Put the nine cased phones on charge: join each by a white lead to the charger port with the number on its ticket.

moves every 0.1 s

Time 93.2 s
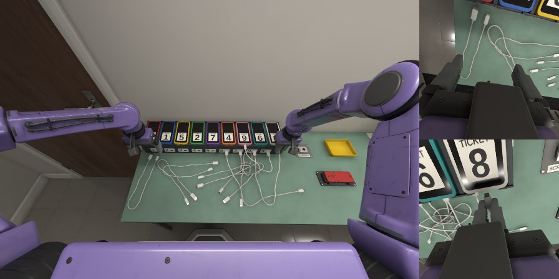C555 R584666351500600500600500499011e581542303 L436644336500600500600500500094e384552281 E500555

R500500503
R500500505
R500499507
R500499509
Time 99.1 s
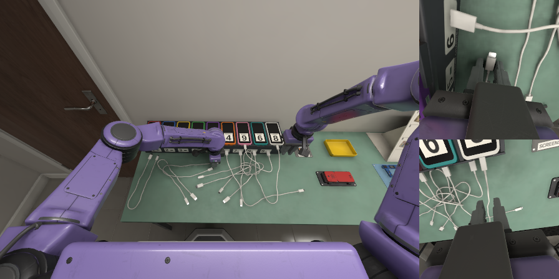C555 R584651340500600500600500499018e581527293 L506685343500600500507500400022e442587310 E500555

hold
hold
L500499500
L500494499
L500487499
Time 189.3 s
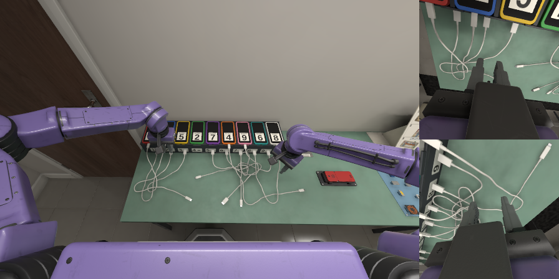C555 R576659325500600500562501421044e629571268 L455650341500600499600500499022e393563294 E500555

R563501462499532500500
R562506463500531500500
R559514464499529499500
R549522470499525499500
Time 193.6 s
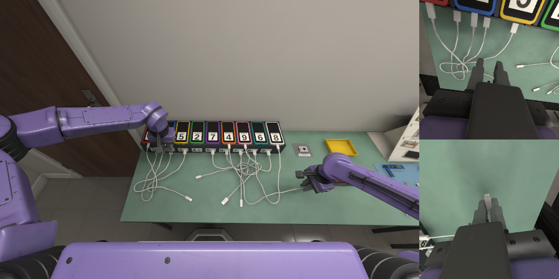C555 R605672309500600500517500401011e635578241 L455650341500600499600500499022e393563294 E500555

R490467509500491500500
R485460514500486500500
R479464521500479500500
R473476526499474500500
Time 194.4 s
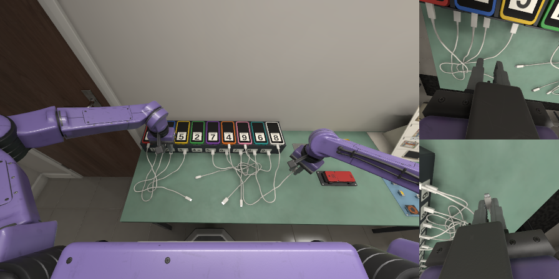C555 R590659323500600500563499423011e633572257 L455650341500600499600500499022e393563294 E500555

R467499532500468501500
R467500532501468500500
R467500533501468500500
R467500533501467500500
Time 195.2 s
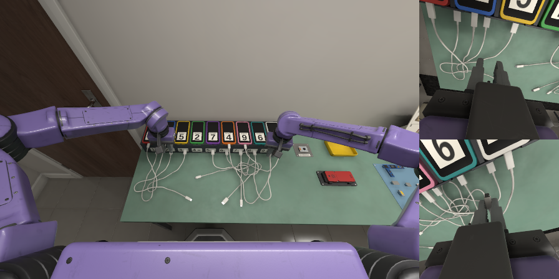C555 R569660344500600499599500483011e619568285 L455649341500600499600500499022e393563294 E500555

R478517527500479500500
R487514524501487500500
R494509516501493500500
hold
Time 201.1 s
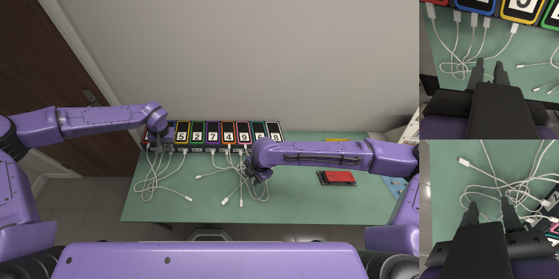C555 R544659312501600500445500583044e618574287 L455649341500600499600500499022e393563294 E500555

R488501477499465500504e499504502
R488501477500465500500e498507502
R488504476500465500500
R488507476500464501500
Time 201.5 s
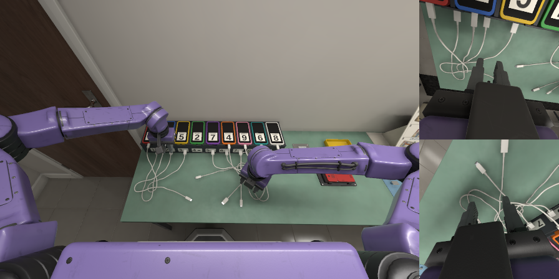C555 R540660305501600500417500556048e617576288 L455650341500600499600500499022e393564294 E500555

R488514476500464500504
R488521476499465500500
R489527479500469500500
R492528483500476500500e490519507
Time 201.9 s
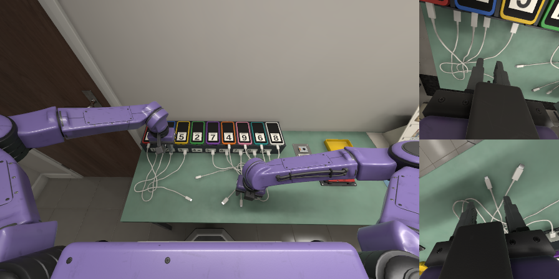C555 R537667298501600500402501521052e614579291 L455650341500600499600500499022e393563294 E500555

R495523489500484501500
R498514494
hold
hold
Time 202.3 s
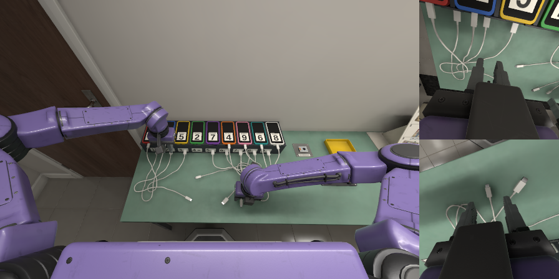C555 R536671295500600500401500511052e613583291 L455650341500600499600500499022e393563294 E500555

hold
hold
R500508500503499499469
R500517501507498499500
R500526501509497499500
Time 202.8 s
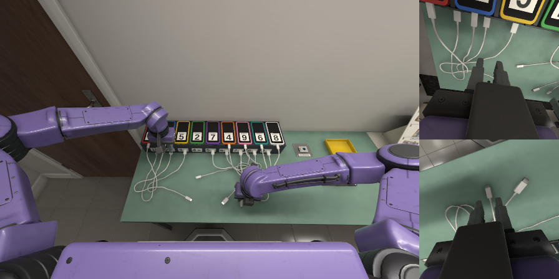C555 R536673296500600502401500510021e612584292 L455650341500600499600500499022e393563294 E500555

R500530502510497499500
R500529502e493519501
R500524503
R500516502502500500500
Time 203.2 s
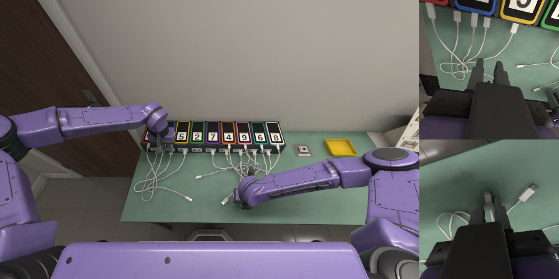C555 R536682296501599511400500508021e610589292 L455650341500600499600500499022e393563294 E500555

hold
hold
hold
hold
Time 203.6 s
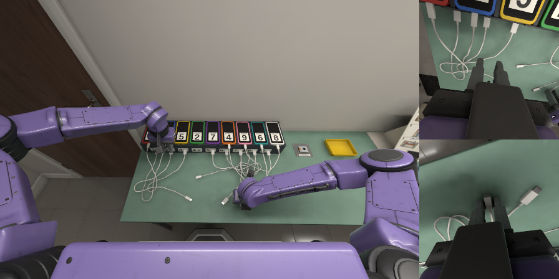C555 R536684297501599512400500508021e609591292 L455650341500600499600500499022e393563294 E500555

R500500500500500500479
hold
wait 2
R500499500
R500494499498500500500
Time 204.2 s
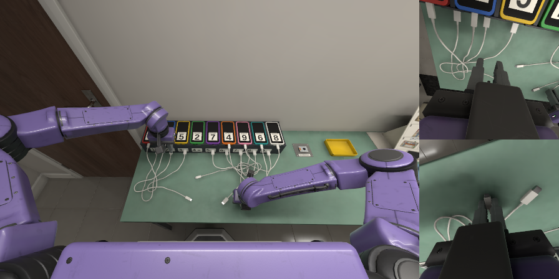C555 R536684297501599511400500508011e609591292 L455650341500600499600500499022e393563294 E500555

R500487499496500500500
R500478498494500501500
R500473498492500501500
R500474498492500501500
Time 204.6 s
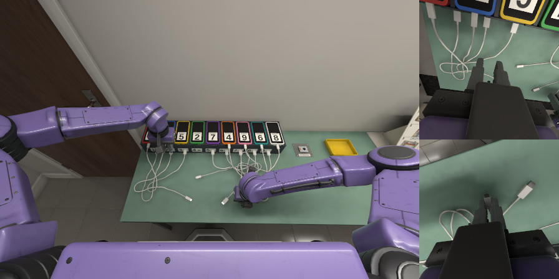C555 R536677296500600505400500508011e611587292 L455650341500600499600500499022e393563294 E500555

R499478498493500501500e505488498
R499486498
hold
R500497500
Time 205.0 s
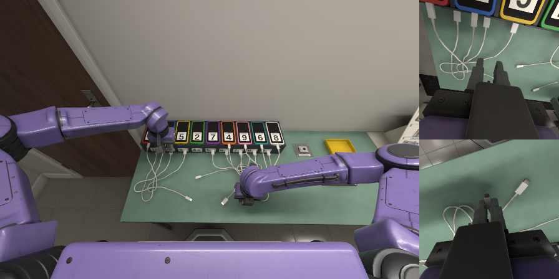C555 R536673296500600500400500508011e612584292 L455650341500600499600500499022e393563294 E500555

R500499500
hold
hold
R499490502500504500500
R497479505500509500500
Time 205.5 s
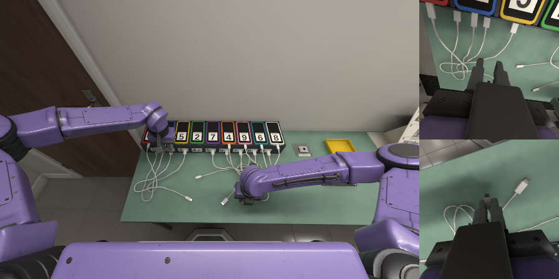C555 R536672296500600500400500510011e612583292 L455650341500600499600500499022e393563294 E500555

R494468511500517500500
R491464514500524500500e498481505
R489469518499530499500e493483509
R488478520499533500500e490487510
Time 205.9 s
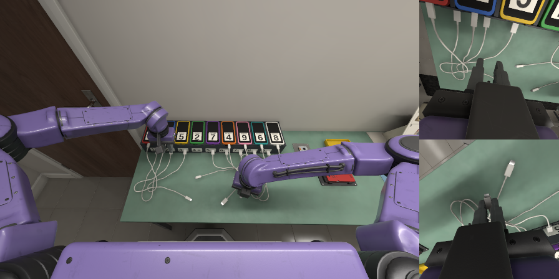C555 R533661300500600500406500535011e612577293 L455650341500600499600500499022e393563294 E500555

R488488521500535500500e488492511
R488494522500535500500e487496511
R488497521500535500500
R487499521500535500500
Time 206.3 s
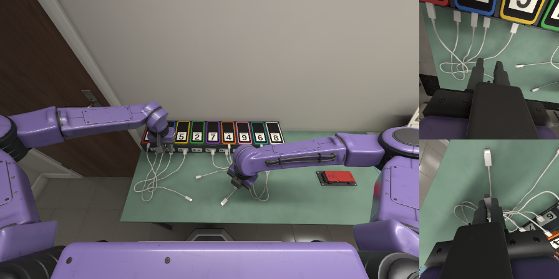C555 R529659307500600500427500568011e608576297 L455650341500600499600500499022e393563294 E500555

R487499521501535500500
R487500522501535500500e485497511
R488500522501535500500e486497510
R488500521500536500500e484499510
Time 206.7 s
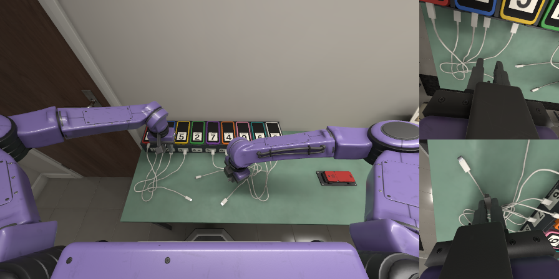C555 R525659314500600500458500591011e603574300 L455650341500600499600500499022e393563294 E500555

R488500521500536500500e484498510
R488500521500535500500e484497510
R488500522500535500500e484497509
R487499521500535500500e483497509
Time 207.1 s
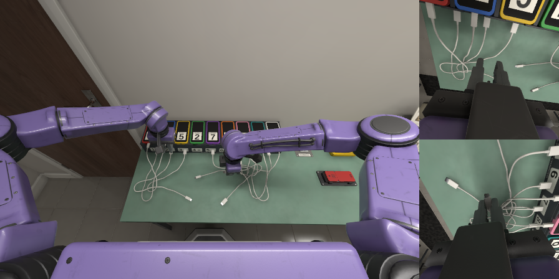C555 R521659321501600500497500600011e597573304 L455649341500600499600500499022e393563294 E500555

R488499522501535500500e482498509
R488499521501535500500
R488500521501535500500
R488500521500536500500
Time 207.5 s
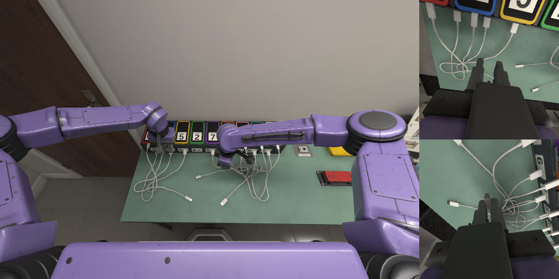C555 R517659328501600500535500594011e592572306 L455650341500600499600500499022e393563294 E500555

R487500521500536500500e483498507
R487499522500536500500
R487499521500535500500
R488500521500535500500
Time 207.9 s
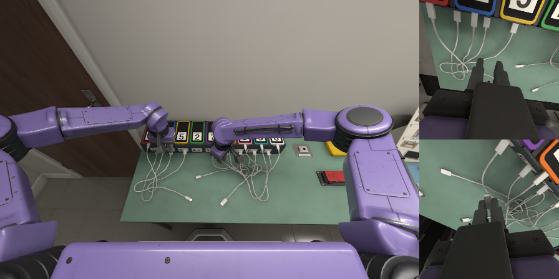C555 R513659334501600499569500573011e586571309 L455650341500600499600500499022e393563294 E500555

R488500521500535500500e480498506
R487500521500535500500e481498505
R487501521501535500500e480500505
R487503522501535500500e479502505
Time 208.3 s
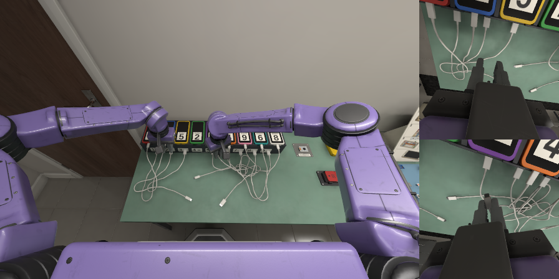C555 R509659341501600499591499541011e579570310 L455649341500600499600500499022e393563294 E500555

R488509521501535500500
R488513521500534501500
R490516522500528501500
R493514522500520501500
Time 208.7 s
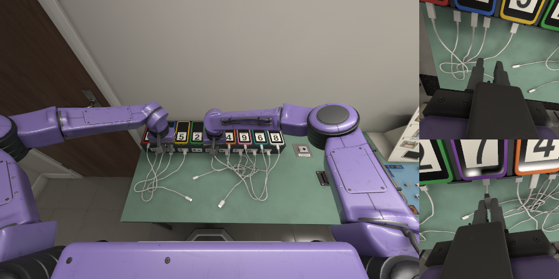C555 R505664348500600498600500506011e572572312 L455650341500600499600500499022e393563294 E500555

R496510517501511500500
hold
R499501503501502500500
hold
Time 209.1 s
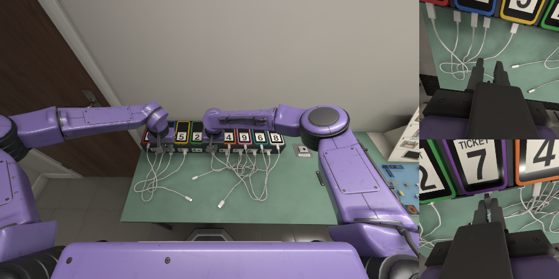C555 R504666351500600499600500499011e568574312 L455650341500600499600500499022e393563294 E500555

hold
hold
R500500501499500500500
R500500502
R500500504
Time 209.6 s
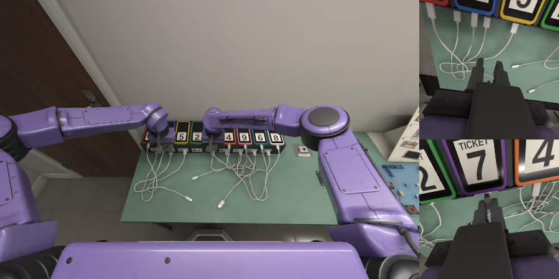C555 R504665352500600498600500499011e568574312 L455650341500600499600500499022e393563294 E500555

R500500507
R500499509
R500499510e497505500
R500500512e496506500
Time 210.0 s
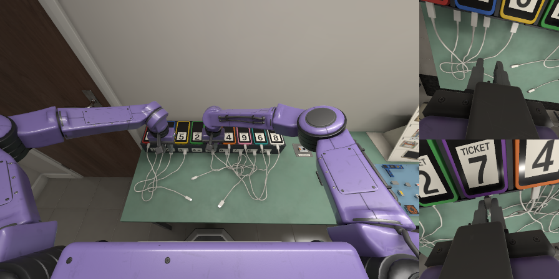C555 R504665354500600498600500499011e567575313 L455650341500600499600500499022e393563294 E500555

R501500513e497505500
R501500512e498503500
R501500511
hold
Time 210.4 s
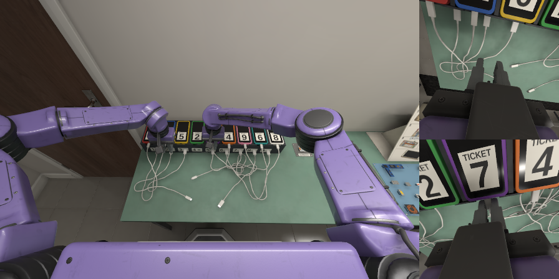C555 R504665355500600497600500500011e566576313 L455649342500600499600500499022e393563295 E500555

R501500508
R501500505
R500500502
R500500500
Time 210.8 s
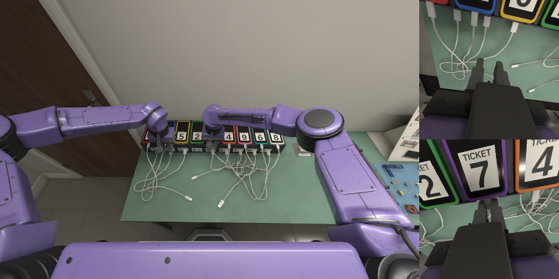C555 R504665355500600497600500499011e567576313 L455649341500600499600500499022e393563294 E500555

R500500498
hold
R500500498
hold
